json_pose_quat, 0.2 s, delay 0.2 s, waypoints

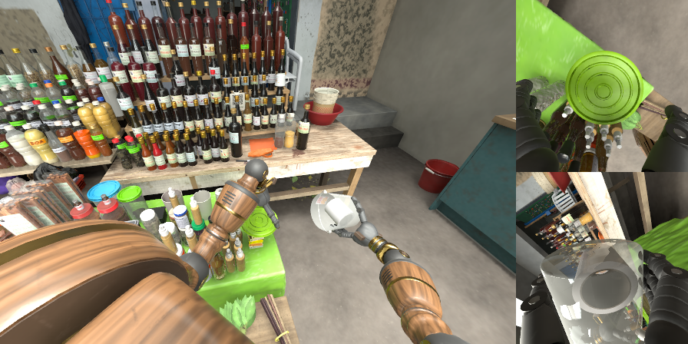R 770 53 166, 53 84 -11, -40 14 -91, 126, tips 0 -83 141, 23 61 147, 0 63 147, -23 65 146. L 576 342 192, 14 3 -99, -26 -96 -7, 126, tips 0 98 129, 23 -97 132, 0 -97 132, -23 -96 132. Camera 124 48 805, 66 44 -61, 56 -83 0
{"right": {"position": [0.770, 0.053, 0.166], "rotation": [0.667, -0.654, 0.354, -0.047], "gripper": 0.126, "thumb": [0.000, -0.083, 0.141], "index": [0.023, 0.061, 0.147], "middle": [0.000, 0.063, 0.147], "ring": [-0.023, 0.065, 0.146]}, "left": {"position": [0.576, 0.342, 0.192], "rotation": [0.025, -0.989, 0.131, -0.066], "gripper": 0.126, "thumb": [0.000, 0.098, 0.129], "index": [0.023, -0.097, 0.132], "middle": [0.000, -0.097, 0.132], "ring": [-0.023, -0.096, 0.132]}}

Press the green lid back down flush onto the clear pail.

{"right": {"position": [0.769, 0.052, 0.167], "rotation": [0.669, -0.655, 0.350, -0.045], "gripper": 0.114, "thumb": [0.000, -0.038, 0.152], "index": [0.023, 0.034, 0.148], "middle": [0.000, 0.032, 0.148], "ring": [-0.023, 0.033, 0.148]}, "left": {"position": [0.571, 0.343, 0.158], "rotation": [0.006, -0.991, 0.135, -0.007], "thumb": [0.000, 0.091, 0.135], "index": [0.023, -0.093, 0.135], "middle": [0.000, -0.094, 0.135], "ring": [-0.023, -0.091, 0.136]}}
